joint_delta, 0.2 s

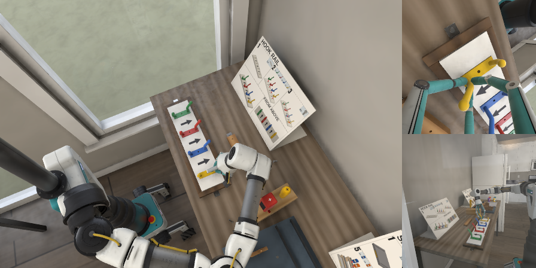R joints 83 49 -81 93 -77 87 112, 499 -124 54, -21 31 -93, -32 87 36, 7, tips 0 -10 199, 9 5 199, -8 5 198. Torso joints 277. Base. Camera 350 -448 1176, 15 40 -90, 85 -51 -9

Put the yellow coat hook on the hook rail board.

R520471484490479530534493t500511496i482492493m516491493 B500500500
